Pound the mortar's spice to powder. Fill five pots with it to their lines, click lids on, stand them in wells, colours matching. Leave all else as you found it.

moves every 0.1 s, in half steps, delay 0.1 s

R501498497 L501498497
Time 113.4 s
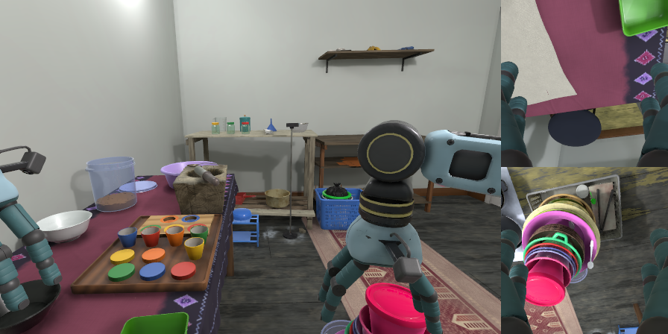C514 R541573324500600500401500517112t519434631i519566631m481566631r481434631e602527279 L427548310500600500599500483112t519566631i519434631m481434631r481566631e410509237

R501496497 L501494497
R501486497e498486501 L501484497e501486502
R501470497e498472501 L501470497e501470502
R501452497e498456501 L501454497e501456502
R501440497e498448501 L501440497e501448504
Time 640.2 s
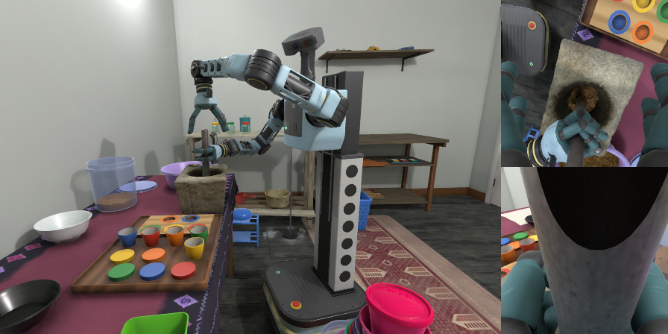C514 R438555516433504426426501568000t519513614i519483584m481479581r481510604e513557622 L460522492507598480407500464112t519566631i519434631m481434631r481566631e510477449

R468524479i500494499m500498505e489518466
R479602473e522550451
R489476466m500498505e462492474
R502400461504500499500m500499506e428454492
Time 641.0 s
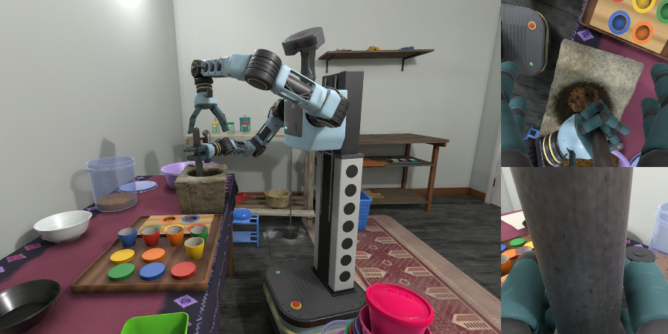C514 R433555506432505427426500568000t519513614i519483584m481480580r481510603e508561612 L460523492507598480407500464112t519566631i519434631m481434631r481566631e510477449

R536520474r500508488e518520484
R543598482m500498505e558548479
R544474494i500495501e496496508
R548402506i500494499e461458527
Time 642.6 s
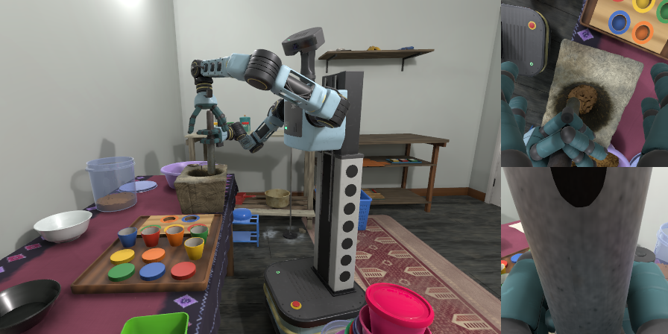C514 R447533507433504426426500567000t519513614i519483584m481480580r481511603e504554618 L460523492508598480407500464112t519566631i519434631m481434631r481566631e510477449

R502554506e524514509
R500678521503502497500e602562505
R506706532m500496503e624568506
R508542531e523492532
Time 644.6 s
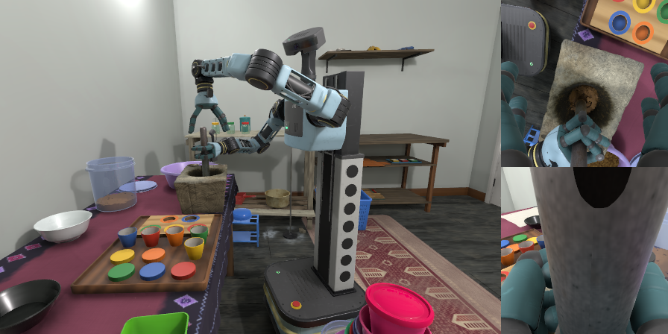C514 R437545517432504426426500568000t519513614i519483584m481480581r481510603e510553625 L459523492508598480407500464112t519566631i519434631m481434631r481566631e510477449

R501530497i500494500m500499507r500508488e506512494
R504382499m500499506e436432525
R498452501i500494499e465468515
R500600500e540542474
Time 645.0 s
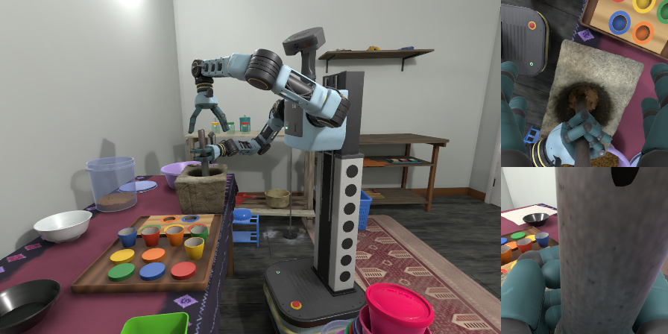C514 R436546517432504427426500568000t519513614i519483584m481480580r481510603e509553624 L460523492508598480407500464112t519566631i519434631m481434631r481566631e510477449

R504574499i500495501m500498505r500508488e524526488
R504404499e444438522
R504414501i500494499m500498504e444440529
R502568499e524526484
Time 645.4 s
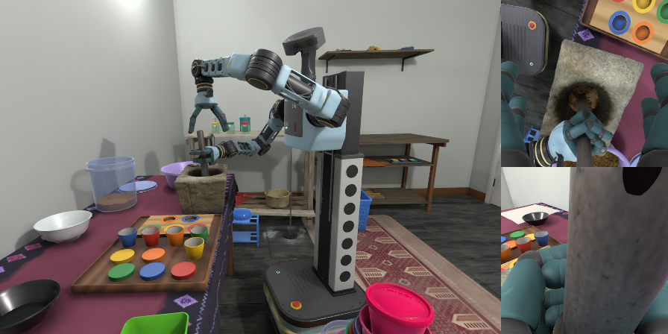C514 R435547516432504427426501568000t519513614i519483584m481480581r481510603e508553623 L460523492507598480407500464112t519566631i519434631m481434631r481566631e510477449

R506608498i500494500m500497504e540542481
R503456497i500495501e466464511
R502390499i500494499m500497503e432426530
R495514497e494500496
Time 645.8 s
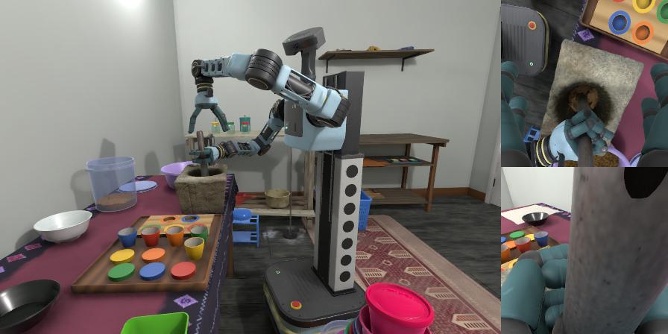C514 R435550516432505426426501568000t519513614i519483584m481480581r481510603e508554623 L460523492507598480407500464112t519566631i519434631m481434631r481566631e510478449

R499614492e540550468
R499510477i500495501e484502482
R498374467e425452490
R496430461504500499500i500494499e457488476
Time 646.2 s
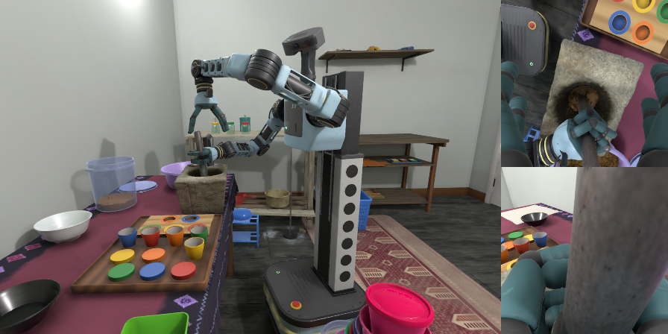C514 R434553514432505426426500568000t519513614i519483584m481480581r481510603e508556620 L460522492507598480407500464112t519566631i519434631m481434631r481566631e510477449

R496582461m500496503e528554443
R503638463e552572439
R505472471i500495501e475496481
R510384478i500494499m500497504e431448508
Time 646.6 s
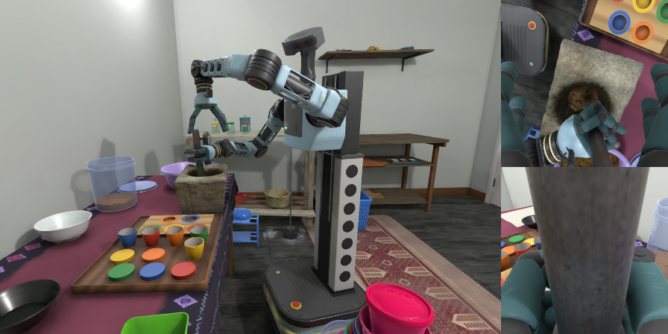C514 R432557508433505426426500568000t519513614i519483584m481480580r481510603e510562612 L460522492507598480407500464112t519566631i519434631m481434631r481566631e510477449

R509496482r500508488e493502490
R522594484e547542476
R539492490i500494500e504504501
R559398494i500494499e466466519
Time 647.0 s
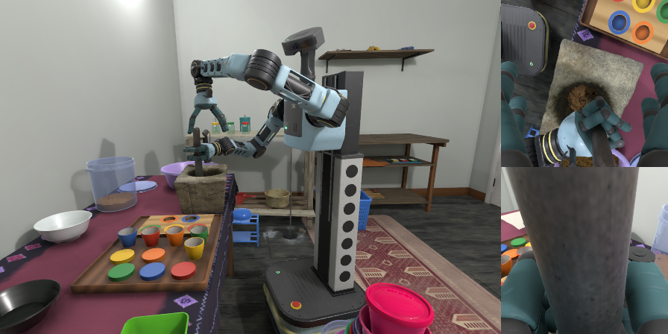C514 R434555505432505426426500568000t519513614i519483584m481480580r481510603e510563611 L460523492507598480407500464112t519566631i519434631m481434631r481566631e510477449

R563504494500500500500e534514508
R567598499e584544498
R550492513i500495501e518500524
R540396525e460452544
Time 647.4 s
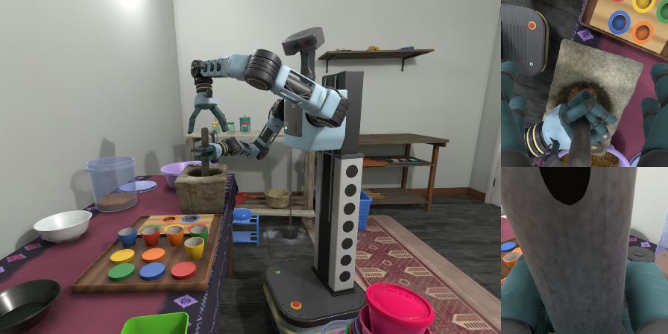C514 R443555504432505426426500568000t519513614i519483584m481480580r481510603e516565612 L460523492508598481407500464112t519566631i519434631m481434631r481566631e510477449

R521494533i500496501e514486537
R519606534e572520521
R505508536e507478542
R500350534e415414555
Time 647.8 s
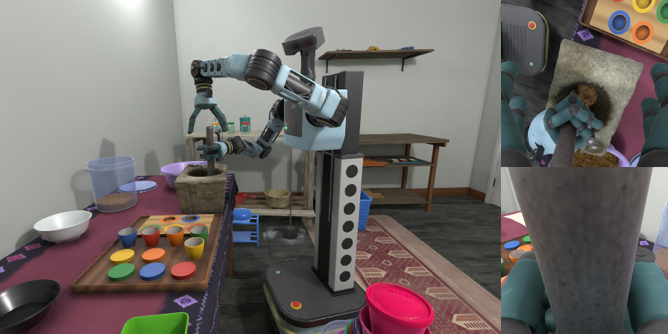C514 R446555509433504426426500567000t519513614i519483584m481480581r481510603e519563617 L460523492508598481407500464112t519566631i519434631m481434631r481566631e510477449

R496320527504500499500e393402551
R504378513e426430530
Re467464515
Re487484506
